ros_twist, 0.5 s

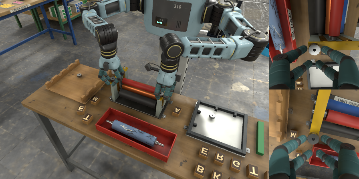R 528 -106 961, 0 0 -100, -26 96 0, 30, tips 18 -24 131, 19 22 131, -19 11 128, -19 -11 128. L 507 136 961, 0 0 -100, -100 2 0, 29, tips 18 23 131, 19 -22 131, -19 -11 128, -19 11 128. Base. Camera 1025 273 1469, -65 -35 -67, -46 89 -1

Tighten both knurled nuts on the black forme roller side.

right_twist: {linear: {x: -0.032, y: 0.021, z: 0.002}, angular: {x: 0.00, y: 0.01, z: 2.10}}
right_gripper: {position: 0.032}
right_thumb: {thumb_x: 0.000, thumb_y: 0.006, thumb_z: 0.000}
right_index: {index_x: 0.000, index_y: -0.004, index_z: 0.000}
right_middle: {middle_x: 0.000, middle_y: 0.007, middle_z: 0.003}
right_ring: {ring_x: 0.000, ring_y: -0.009, ring_z: 0.004}
left_twist: {linear: {x: -0.030, y: -0.023, z: 0.000}, angular: {x: 0.00, y: 0.00, z: 2.10}}
left_gripper: {position: 0.032}
left_thumb: {thumb_x: 0.000, thumb_y: -0.004, thumb_z: 0.000}
left_index: {index_x: 0.000, index_y: 0.002, index_z: 0.000}
left_middle: {middle_x: 0.000, middle_y: -0.010, middle_z: 0.003}
left_ring: {ring_x: 0.000, ring_y: 0.009, ring_z: 0.003}
cmd_vel: {linear: {x: 0.000, y: 0.000}, angular: {z: 0.000}}
